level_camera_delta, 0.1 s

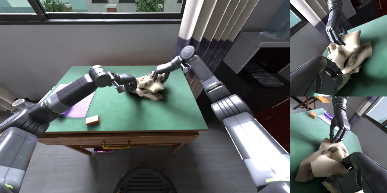R 88 412 472, -15 99 2, -98 -15 11, 7, tips 20 42 121, 21 66 126, 3 62 125, -12 59 121, -27 59 109. L -77 422 415, 13 98 15, -68 20 -70, 0, tips 18 -50 120, 22 -61 126, 4 -56 124, -12 -53 122, -27 -55 109. Base. Head 0 39. Camera 632, 0 76 65, 100 0 0

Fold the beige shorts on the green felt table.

R509468499501507505493t501532481i499473489m501488495r501496499l500500500 L490470503502497498500t503471481i498527488m501510495r500500500l500500500 B500500500
